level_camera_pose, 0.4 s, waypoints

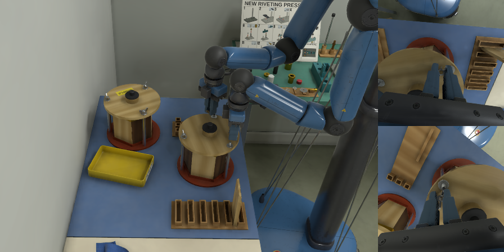R 129 944 1216, 1 100 0, 69 0 -72, 13. L 201 945 1084, 0 100 -1, -9 -1 -100, 13. Base. Camera 1149, 3 64 76, 100 -5 0
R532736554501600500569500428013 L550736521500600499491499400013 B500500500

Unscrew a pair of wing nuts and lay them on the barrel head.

R527738553500600500600500499000 L552740525500600500485500401000
